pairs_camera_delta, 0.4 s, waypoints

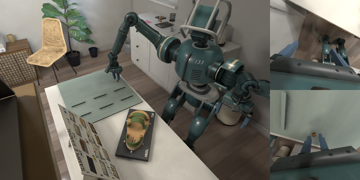R -152 -100 1439, 7 70 71, -92 -24 32, 26. L 442 132 811, 2 78 63, -66 -47 59, 110. Base. Camera 876, -2 -77 -63

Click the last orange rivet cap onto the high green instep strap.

R: position x=+3 y=-3 z=-3 rotation rx=-6.9 ry=-12.2 rz=-7.1 | L: position x=+0 y=+0 z=+0 | base forward=+0 left=+0 turn_left=+0.0
